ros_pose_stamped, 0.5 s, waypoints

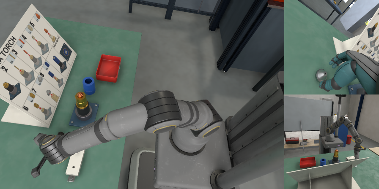R 579 107 42, 0 0 -100, 78 -62 0, 49, tips 12 9 105, 18 70 106, 4 69 106. Base. Camera 304 345 815, -5 -57 -82, -99 -9 12
pose: {position: {x: 0.5786, y: 0.1074, z: 0.0419}, orientation: {x: 0.901, y: 0.434, z: 0.001, w: 0.000}}
gripper: {position: 0.0485}
thumb: {thumb_x: 0.0125, thumb_y: 0.0086, thumb_z: 0.1047}
index: {index_x: 0.0180, index_y: 0.0699, index_z: 0.1057}
middle: {middle_x: 0.0036, middle_y: 0.0695, middle_z: 0.1058}
base: {forward: 0.0000, left: 0.0000, turn_left: 0.000}

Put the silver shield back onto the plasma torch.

pose: {position: {x: 0.5794, y: 0.1086, z: 0.0121}, orientation: {x: 0.899, y: 0.437, z: 0.000, w: 0.001}}
gripper: {position: 0.0380}
thumb: {thumb_x: 0.0125, thumb_y: 0.0136, thumb_z: 0.1047}
index: {index_x: 0.0180, index_y: 0.0646, index_z: 0.1057}
middle: {middle_x: 0.0036, middle_y: 0.0623, middle_z: 0.1058}
base: {forward: 0.0000, left: -0.0002, turn_left: 0.000}
